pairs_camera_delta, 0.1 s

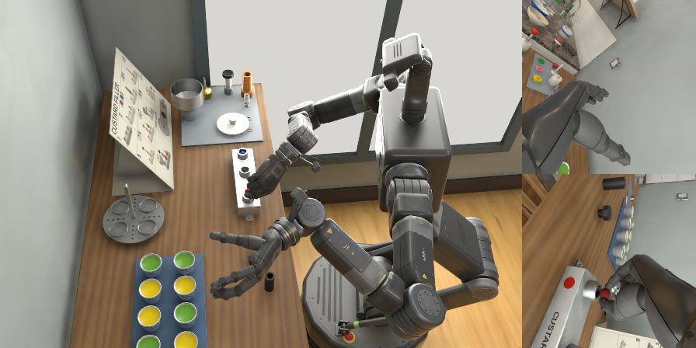R -33 49 1617, -73 34 60, -20 72 -66, 6, tips 15 34 124, 15 64 125, 7 45 64, -10 42 58, -22 41 52. L -88 170 1070, -100 4 -8, -9 -75 65, 96, tips 15 12 123, 21 -106 124, 4 -106 125, -13 -107 122, -28 -104 102. Base. Camera 1302, 1 -68 -73

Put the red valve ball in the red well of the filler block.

R: position x=+0 y=+4 z=+4 grip=-6 thumb thumb_x=+0 thumb_y=+8 thumb_z=-2 index index_x=+1 index_y=-7 index_z=-2 middle middle_x=+0 middle_y=+0 middle_z=+0 ring ring_x=+0 ring_y=+0 ring_z=+0 little little_x=+0 little_y=+0 little_z=+1 | L: position x=+0 y=+0 z=+0 rotation rx=+0.0 ry=-0.1 rz=+0.1 thumb thumb_x=+0 thumb_y=+0 thumb_z=+0 | base forward=+0 left=+0 turn_left=+0.0
